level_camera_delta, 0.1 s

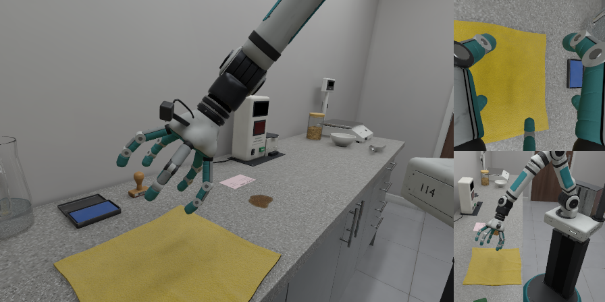R -115 186 435, -57 81 -16, -8 14 99, 134, tips 0 -75 146, 71 -23 147, 44 61 147, -44 61 147, -71 -23 147. Camera 359, 1 27 96, 100 -5 0

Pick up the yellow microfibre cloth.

R483546496497504502499t500500500i500500500m500501500r500499500l500500500
